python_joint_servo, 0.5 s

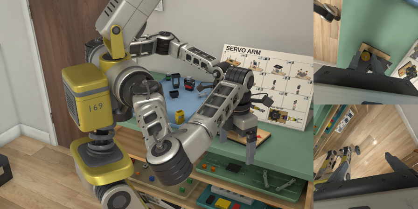R joints 97 110 -74 134 -76 108 -155, 220 -409 249, 0 0 -100, 0 -100 0, 110. L joints 85 11 -100 81 -93 78 -164, 458 3 70, 0 0 -100, 81 58 0, 33. Torso joints 415. Base. Camera -348 -1146 876, 37 81 -46, 89 -44 -6
right.servo_j([1.700, 1.921, -1.291, 2.331, -1.319, 1.889, -2.697])
right.gripper.move(0.110)
left.servo_j([1.481, 0.200, -1.747, 1.415, -1.631, 1.364, -2.861])
left.gripper.move(0.033)
torso.move(0.415)
base.move(0.000, 0.000, 0.000)

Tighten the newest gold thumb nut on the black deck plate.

right.servo_j([1.701, 1.921, -1.290, 2.330, -1.318, 1.891, -2.697])
left.servo_j([1.487, 0.198, -1.754, 1.415, -1.624, 1.360, -2.244])
left.gripper.move(0.032)
